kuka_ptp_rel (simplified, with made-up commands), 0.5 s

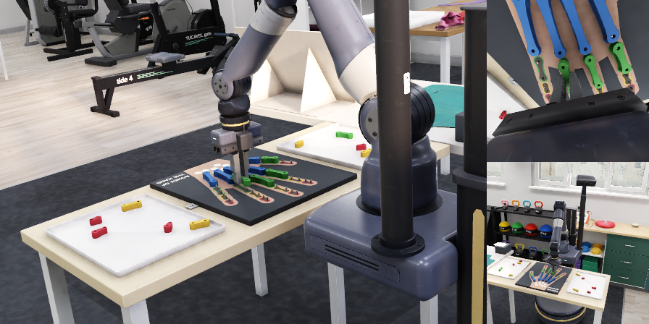R joints -12 37 101 0 42 20, 452 83 842, 0 0 -100, -14 -99 0, 10. Torso joints 470. Base. Camera -728 968 1375, 75 -57 -32, -63 -77 -10

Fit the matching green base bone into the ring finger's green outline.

PTP_REL {A1 0.01, A2 1.97, A3 0.21, A4 0.01, A5 -2.18, A6 -0.02}
GRIP(0.0)
